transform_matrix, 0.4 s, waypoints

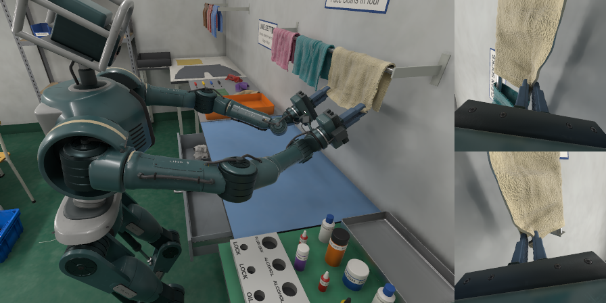R 767 -109 1181, 82 1 57, -57 -1 82, 11. L 770 81 1175, 82 1 57, 57 0 -82, 8. Base. Camera 239 -727 1472, 18 84 -52, 98 -21 0
right matrix: -0.010 -0.566 0.824 0.767 1.000 -0.006 0.008 -0.109 0.000 0.824 0.566 1.181; gripper: 0.011
left matrix: 0.013 0.574 0.819 0.770 -1.000 0.003 0.013 0.081 0.005 -0.819 0.574 1.175; gripper: 0.008
base: 0.000 0.000 0.000

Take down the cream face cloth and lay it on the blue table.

right matrix: -0.006 -0.548 0.836 0.760 1.000 -0.004 0.005 -0.108 0.001 0.836 0.548 1.182; gripper: 0.008
left matrix: 0.008 0.572 0.820 0.762 -1.000 -0.004 0.013 0.081 0.010 -0.820 0.572 1.177; gripper: 0.007
